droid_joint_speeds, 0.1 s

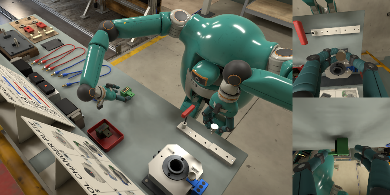R joints 89 60 -95 75 127 -110 122, 363 -306 46, -80 3 -60, -3 -100 0, 67, tips 0 -43 145, 12 42 147, -12 42 147. L joints 103 67 -64 121 -72 96 158, 374 158 202, 0 1 -100, 18 98 1, 16, tips 0 18 145, 12 -15 147, -12 -15 146. Torso joints 466. Base. Camera 890 249 803, -55 -43 -72, -64 77 4

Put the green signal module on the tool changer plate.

[0.08, 0.19, 0.15, 0.28, -0.10, 0.09, -0.26, 0.46, 0.000, 0.000, 0.000, 0.000, 0.000, 0.000, 0.000, 0.000, 0.000, 0.00, 0.00, 0.00, 0.00, 0.00, 0.00, 0.00, 0.99, 0.000, 0.000, 0.000, 0.000, 0.000, 0.000, 0.000, 0.000, 0.000, 0.001, 0.000, 0.000, 0.00]
